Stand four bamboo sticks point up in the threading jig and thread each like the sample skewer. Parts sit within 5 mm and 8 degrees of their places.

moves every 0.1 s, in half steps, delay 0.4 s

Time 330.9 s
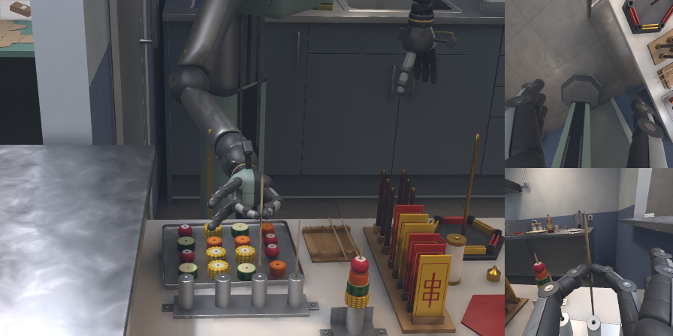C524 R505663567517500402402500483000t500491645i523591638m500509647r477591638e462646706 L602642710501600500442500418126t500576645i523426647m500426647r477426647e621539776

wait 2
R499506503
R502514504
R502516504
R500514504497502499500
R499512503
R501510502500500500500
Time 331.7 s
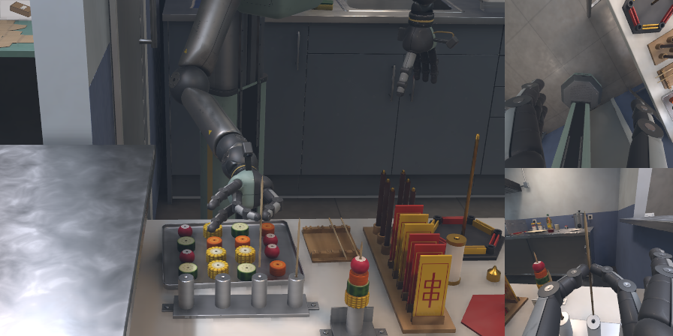C524 R505664567517500402402500483000t500491645i523591638m500509647r477591638e463646706 L602642710501600500442500418126t500576645i523426647m500426647r477426647e621539776

R499508503
R499508503
R499514503
R500520504
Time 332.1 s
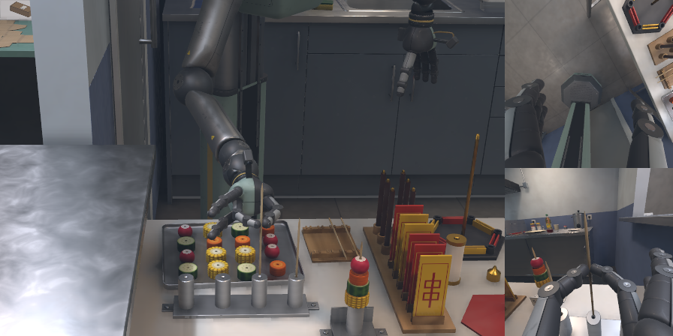C524 R505668567517500401401500483000t500491645i523591638m500509647r477591638e465647706 L602642710501600500442500418126t500576645i523426647m500426647r477426647e621539776

R500530504
R501540502
R501544502
R499542503
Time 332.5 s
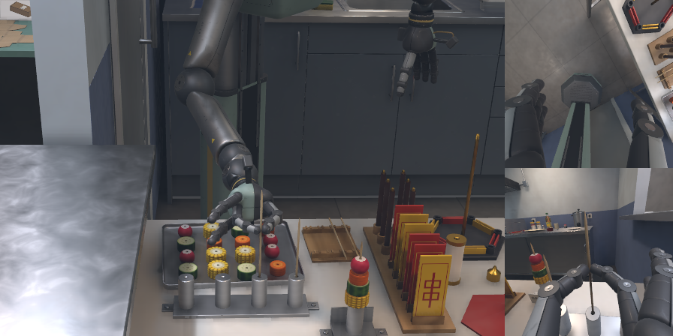C524 R505672567517500401401500483000t500491645i523591638m500509647r477591638e466647706 L602642710501600500442500418126t500576645i523426647m500426647r477426647e621539776

R499532503
R499516503
R500506504
hold
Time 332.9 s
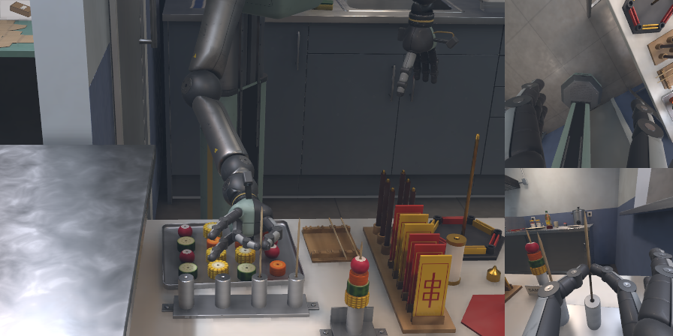C524 R505681567517500401401500483000t500491645i523591638m500509647r477591638e471648705 L602642710501600500442500418126t500576645i523426647m500426647r477426647e621539776

R499496503
hold
hold
hold
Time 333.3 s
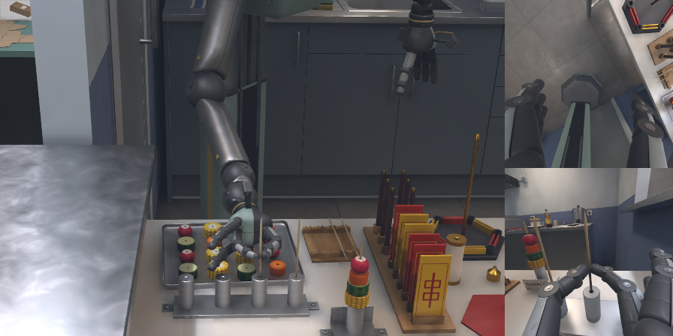C524 R505684567517500401401500483000t500491645i523591638m500509647r477591638e473648704 L602642710501600500442500418126t500576645i523426647m500426647r477426647e621539776

Rt500502499m500496498
Rt500499500m500499500
Rm500501500
Rt500499500
R499494503t500499500m500501500
R500492504t500499500m500501500
R498484516504500500500t500495500i500501500m500505500r500501500
